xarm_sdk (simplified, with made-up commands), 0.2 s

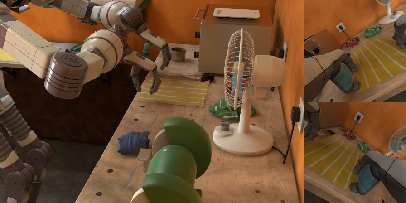R 624 49 904, 3 -1 -100, 100 0 3, 34, tips 22 30 153, 30 84 155, 6 86 154. L 630 279 925, 4 -1 -100, -100 1 -4, 34, tips 21 -31 153, 30 -85 154, 6 -85 155. Base. Camera 956 -1598 1614, -16 89 -42, 98 18 1
right.set_servo_cartesian([624.2, 49.3, 903.5, 178.1, 0.3, 89.8])
right.set_gripper_position(241)
right.move_thumb(21.6, 30.5, 153.1)
right.move_index(29.9, 83.6, 154.6)
right.move_middle(6.2, 85.5, 154.4)
left.set_servo_cartesian([630.5, 279.1, 924.8, -177.6, -0.6, -90.4])
left.set_gripper_position(241)
left.move_thumb(21.5, -30.6, 153.3)
left.move_index(30.2, -84.7, 154.3)
left.move_middle(5.8, -84.8, 154.6)
base.move(0.0, 0.0, 0.0)

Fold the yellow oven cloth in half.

right.set_servo_cartesian([624.5, 48.3, 895.5, 178.1, 0.3, 89.8])
right.set_gripper_position(235)
right.move_thumb(21.6, 31.2, 153.0)
right.move_index(29.9, 85.2, 154.4)
right.move_middle(6.2, 85.9, 154.1)
left.set_servo_cartesian([630.6, 279.7, 914.9, -177.6, -0.6, -90.4])
left.set_gripper_position(242)
left.move_thumb(21.3, -31.1, 153.2)
left.move_index(30.1, -84.3, 154.7)
left.move_middle(5.8, -84.7, 154.7)
base.move(0.0, -0.2, 0.0)
